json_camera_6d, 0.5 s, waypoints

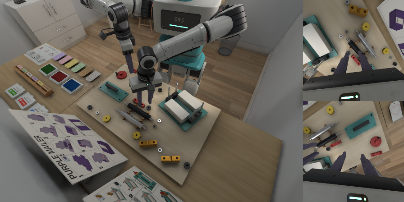R -113 -183 739, 5 59 81, -30 -76 57, 60. L -33 7 683, -6 60 80, -92 27 -28, 40. Base. Camera 681, -5 -59 -81
{"right": {"position": [-0.113, -0.183, 0.739], "rotation": [-0.953, 0.271, -0.135, -0.298, -0.763, 0.574], "gripper": 0.060}, "left": {"position": [-0.033, 0.007, 0.683], "rotation": [0.379, 0.755, -0.536, -0.923, 0.268, -0.275], "gripper": 0.040}, "base": [0.000, 0.000, 0.000]}

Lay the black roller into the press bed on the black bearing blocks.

{"right": {"position": [-0.113, -0.183, 0.739], "rotation": [-0.953, 0.271, -0.134, -0.298, -0.763, 0.574], "gripper": 0.060}, "left": {"position": [-0.075, 0.013, 0.706], "rotation": [0.801, 0.465, -0.378, -0.598, 0.589, -0.544], "gripper": 0.040}, "base": [0.000, 0.000, 0.000]}
